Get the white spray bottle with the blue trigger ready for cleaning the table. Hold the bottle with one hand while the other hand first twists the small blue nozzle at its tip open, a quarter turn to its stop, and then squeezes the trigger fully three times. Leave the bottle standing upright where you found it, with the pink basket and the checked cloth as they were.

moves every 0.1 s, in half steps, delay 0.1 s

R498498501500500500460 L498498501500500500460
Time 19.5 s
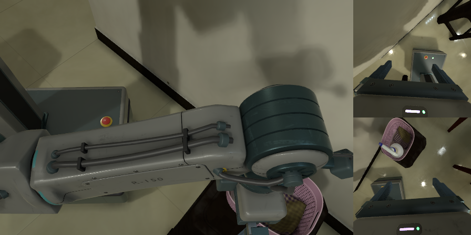C561 R524616279500600500502500400110e437586279 L473624443500600500502500400110e388601442

R503512507498506494500 L492510490495506498460
R510534520492514486500 L483530473489518494460
R517558532486524475500 L471552454480530489460
R521574541482530466500 L458564439474540483460
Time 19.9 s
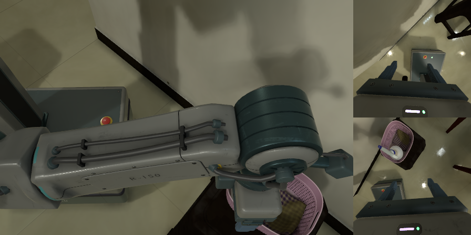C561 R526620281504600498497498400072e436587280 L472627441502600496496496400070e386601441

R520582544480536461500 L447570433470544480473
R518584545478538457500 L437572428469546476500
R513582542476540456500 L428570428468546474500
R507578540475538454500 L422566428467544470500
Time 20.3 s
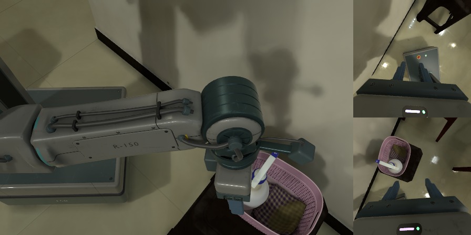C561 R529634288524596483475489404070e428594294 L463640429510597478470482406035e370597438

R501574540474536452500 L417560432468542468500
R497570540475532450500 L412556436468540468500
R498568544475526448500 L411554439469538465500
R502568549472518447500 L409552440471534464500
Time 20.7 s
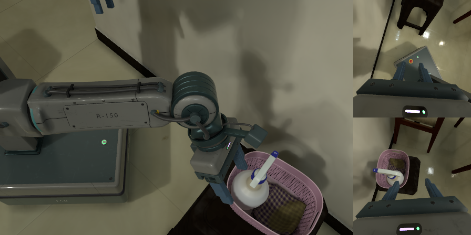C561 R530649295545580461450486414070e415601315 L448651416519587455441474424035e348587438

R513568559475506448500 L411552439472528462500
R526570571478492451500 L415554439473524459500
R532568575484480459500 L427554441475518460500
R535562572490476470500 L444552445480512465500
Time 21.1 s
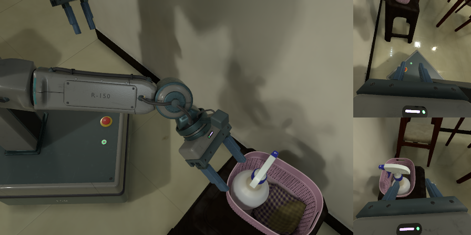C561 R532659304562561451445489417070e411601326 L435660407528575440426477437035e339581438

R528546553494478481500 L464540458485506474500
R517526532 L481522475
L492508490
hold
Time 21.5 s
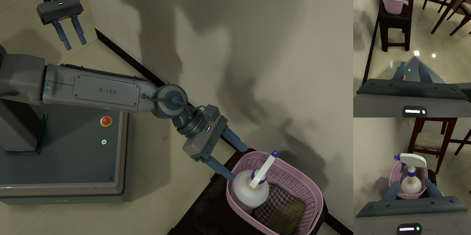C561 R537666312574552457454492412070e414601331 L429666400536565433421483441035e336578435

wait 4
R497498499
R497496499 L497496499
hold
hold
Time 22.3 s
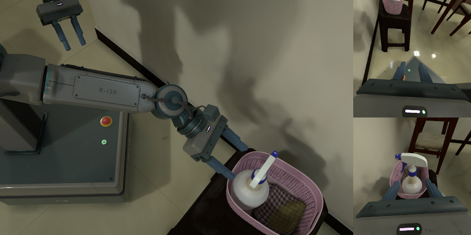C561 R537666312574552457454492412070e414601331 L429666400536565433421483442035e336578435

L500498500
hold
hold
R513516490
R529536482
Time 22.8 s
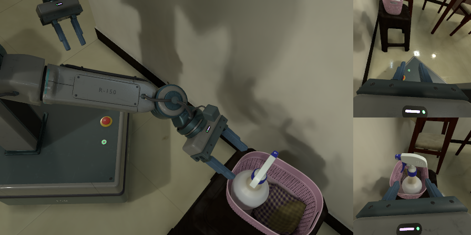C561 R537667312574552457454492412070e415601330 L429666400536565433421483442035e336578435

R547552472502498499500
R555558470
R555554470
R549546472
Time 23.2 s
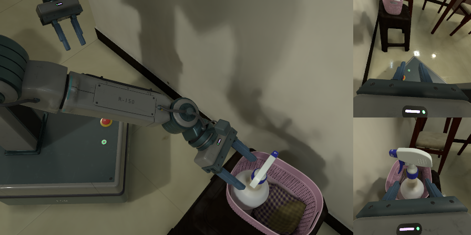C561 R545675308575551458455492411070e425599327 L429666400536565433421483442035e336578435

R540536477
R534526482
R521514487
R510506494
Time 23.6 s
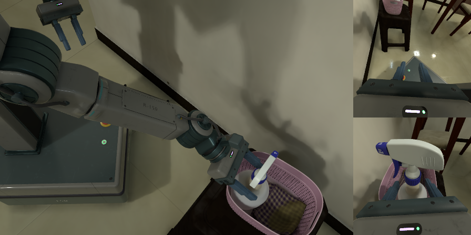C561 R552681304575551458455493411070e441594325 L429666400536565433421483442035e336578435

hold
hold
hold
hold
R498498501500500500460
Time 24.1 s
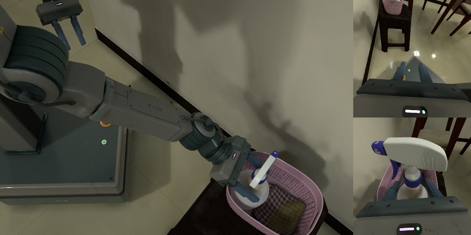C561 R553682303574552458455493411070e445593324 L429666400536565433421483442035e336578435

R498498501500500500460
R498496501500500500460
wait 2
R499498498500500500460
R499498498500500500461
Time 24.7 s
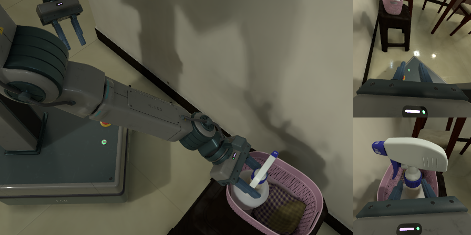C561 R553682303574552458455493411035e444593324 L429666400536565433421483442035e336578435

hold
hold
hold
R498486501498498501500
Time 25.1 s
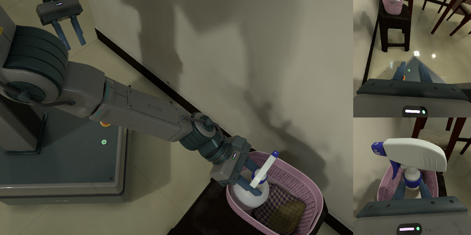C561 R553682303575552458455493411035e444593324 L429666400536565433421483442035e336578435

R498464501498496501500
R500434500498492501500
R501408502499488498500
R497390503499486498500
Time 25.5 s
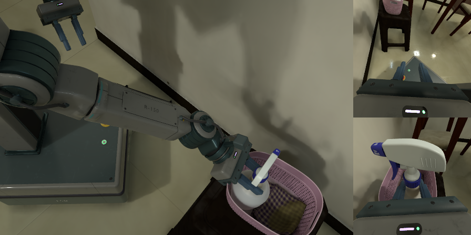C561 R553678303575553459457492410035e439595324 L430666400535565433421483442035e336578435

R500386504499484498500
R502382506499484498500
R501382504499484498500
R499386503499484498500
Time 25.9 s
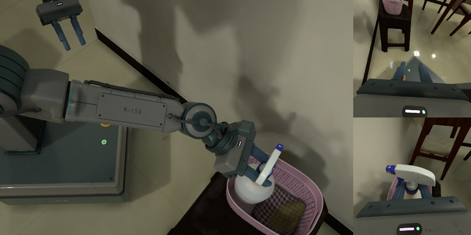C561 R553660304578552466464492407036e425599321 L429666400536565433421483441035e336578435

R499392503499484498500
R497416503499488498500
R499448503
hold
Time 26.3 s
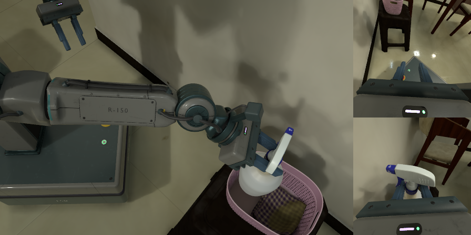C561 R553643304581552472472492404037e419600318 L429666400535565433421483442035e336578435

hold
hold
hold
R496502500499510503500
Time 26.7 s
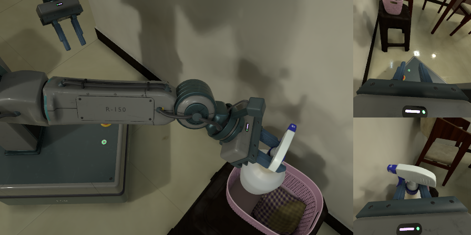C561 R553641304581552473473492404033e419600318 L429666400535565433421483442035e336578435

R495514498496520506500
R495534498494530507500
R497556497494532507500
R497580499495524504500
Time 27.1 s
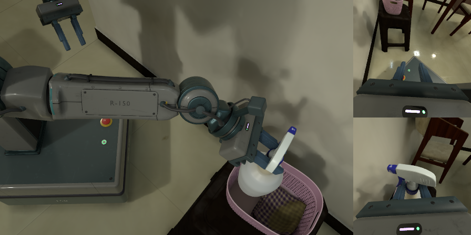C561 R553643303577553465465489407033e421600321 L429666400536565433421483441035e336578435

R496596501
R496594501
R496584500
R496566501
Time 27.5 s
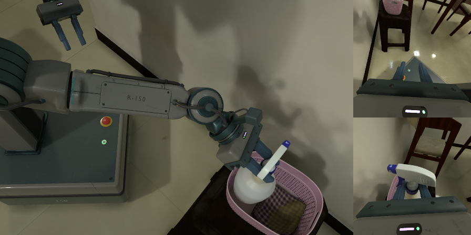C561 R553661303572553456455487411033e429598325 L429666400535565433421483441035e336578435

R496552501
R496538501
R496528501
R498514501
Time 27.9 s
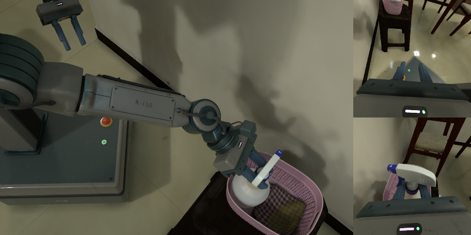C561 R552669303572554456456487411033e433597325 L429666400535565433421483441035e336578435

hold
hold
hold
hold
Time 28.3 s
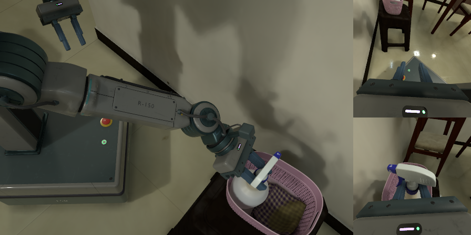C561 R552671303572553456456487411033e434597325 L429666400536565433421483442035e336578435

R498500501501500502510
R498500501500500500503
R497506499
R499518498
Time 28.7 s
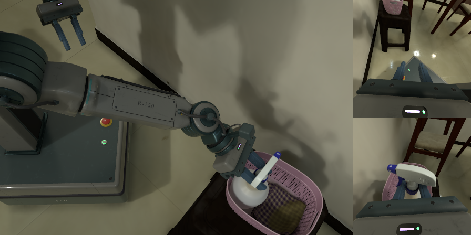C561 R552671303572554456456487411033e435597325 L429666400536565433421483442035e336578435

R499532498
R501542497501500502500
R501542497
R497540499
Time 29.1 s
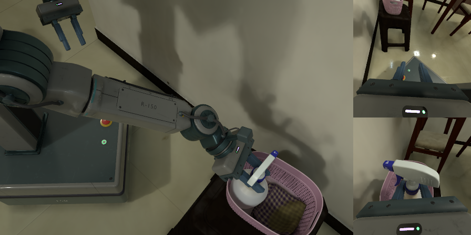C561 R553677303572554456456487411036e440595324 L429666400535565433421483442035e336578435

R498528501501500497533
R499518503506500493500
R501508502507500491500
hold
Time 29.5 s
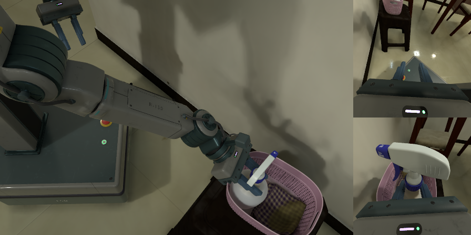C561 R553681303573553457455489411036e444593324 L429666400536565433421483442035e336578435

hold
hold
hold
hold
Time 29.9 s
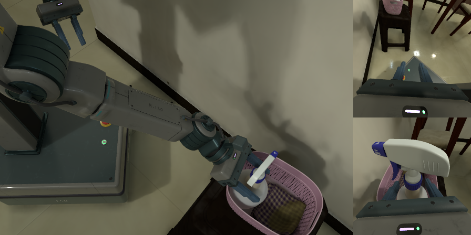C561 R553682303574552458455492411069e445593324 L429666400535565433421483442035e336578435

hold
hold
R498496501500500500460
R498496501500500500460
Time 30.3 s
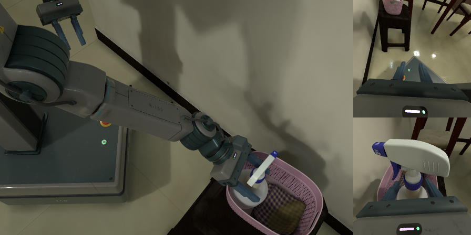C561 R553682303574552458455492411069e445593324 L429666400535565433421483442035e336578435

R498496501500500500460
hold
R500498500500500500460
R500498500500500500460
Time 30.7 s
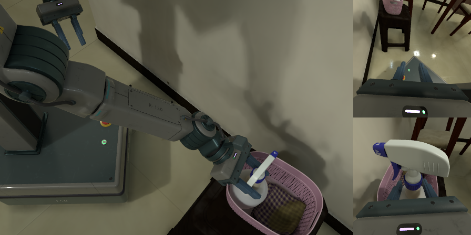C561 R553682303574552458455492411043e445593324 L429666400535565433421483442035e336578435

R500498500500500500490
R498498501500500500490
R498484501500498500490
R498462501500494500500
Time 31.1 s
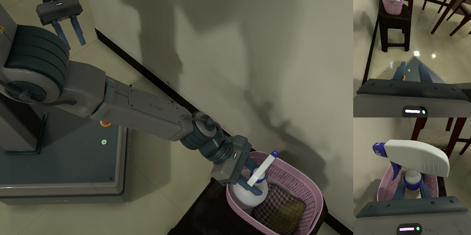C561 R553682303574552458455492411034e445593324 L429666400536565433421483442035e336578435

R500432500499492498500
R500408500499488498500
R500390504499486498500
R500382504499484498500
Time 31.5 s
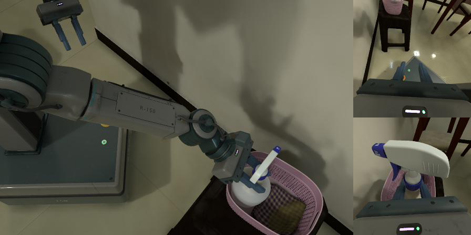C561 R553674303575553461459492409034e435597323 L429666400535565433421483442035e336578435

R500380506499484498500
R500380504499484498500
R500384504499484498500
R499394503499486498500
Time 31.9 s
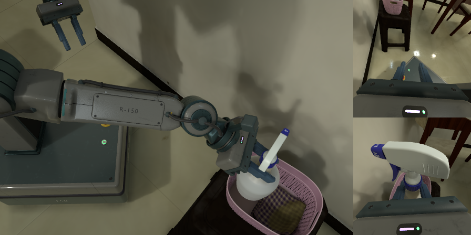C561 R553655304579553468467492406034e423600321 L429666400535565433421483442035e336578435

R499416503499488498500
R499448503
hold
hold
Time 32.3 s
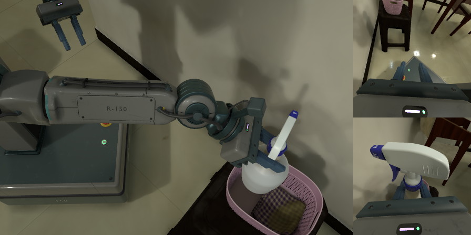C561 R553640304581552473473492404034e419600318 L429666400535565433421483442035e336578435

hold
hold
R491494506500490500500
R484494515500478500500
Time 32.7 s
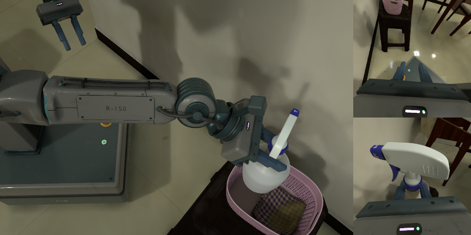C561 R553640304581552474474492404034e418600318 L429666400535565433421483442035e336578435

R465496531502468499500
R446500548502460499500
R422508564502458499500
R407516574499460498500
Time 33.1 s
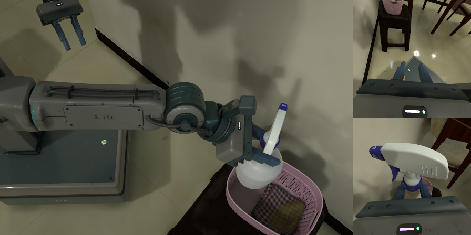C561 R547641310584553490492493401034e409601314 L429666400535565433421483442035e336578435

R398522580499462498500
R395526583502466499500
R395528583502468499500
R395530581502470499500
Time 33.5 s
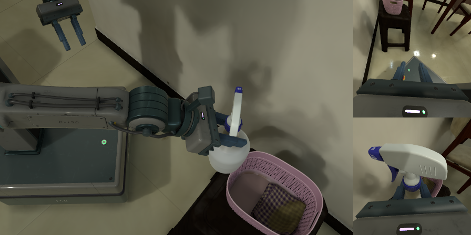C561 R533644321585553506512493401034e397601316 L429666400536565433421483442035e336578435

R396534578500472500500
R396536578500474500500
R396540578500476500500
R398540578502476499500
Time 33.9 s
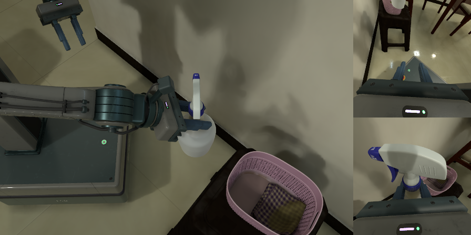C561 R515650334583553520528494404034e382599321 L429666400536565433421483442035e336578435

R398544578502476499500
R399546575500476500500
R399548575500476500500
R400550572500476500500
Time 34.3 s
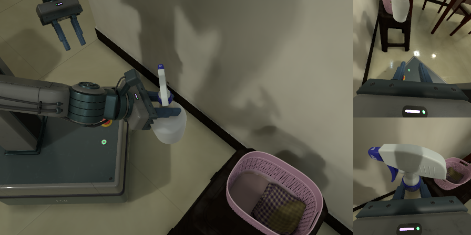C561 R496659349579552533542494410034e368595330 L429666400536565433421483442035e336578435

R402554572500476500500
R403556571500478500500
R403560569500478500500
R403562569500478500500
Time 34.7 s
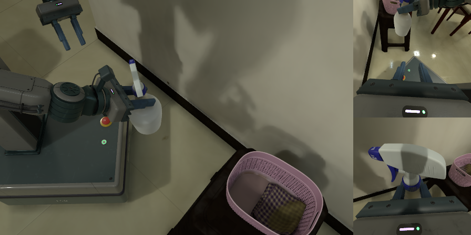C561 R479669361574552544554494416034e362592335 L429666400536565433421483442035e336578435

R404566567500476500500
R406568566500476500500
R409572564500476500500
R412574561500478500500
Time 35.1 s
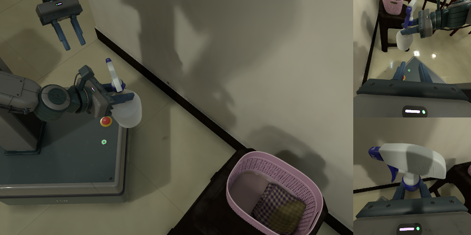C561 R463680373567552553565494424034e360591339 L429666400536565433421483442035e336578435

R417576557500478500500
R425574549500480500500
R435566541500482500500
R448554532500484500500
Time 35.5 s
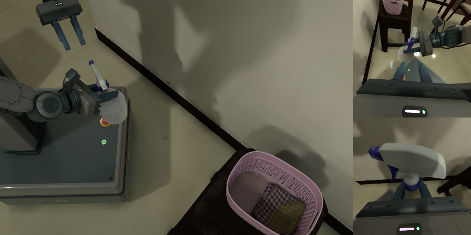C561 R451692381561551560572494431034e363592340 L429666400536565433421483442035e336578435

R467534520
hold
R494504502
hold
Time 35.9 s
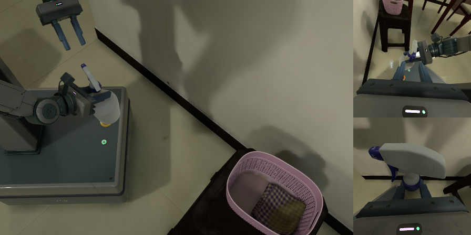C561 R445699386557551564577494436034e368594340 L429666400536565433421483442035e336578435

hold
R500498500
L502508488503500497500
L505524470505498491500
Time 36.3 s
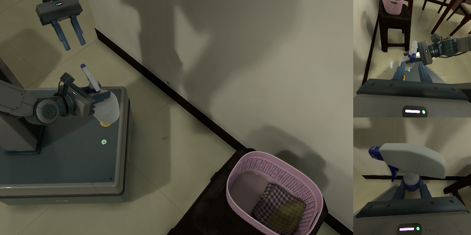C561 R444699386557551564577494437034e368594340 L429666400536565433421483442035e336578434

L513536456508496488500
L517540452508496488500
L519538456507498491500
L518532465
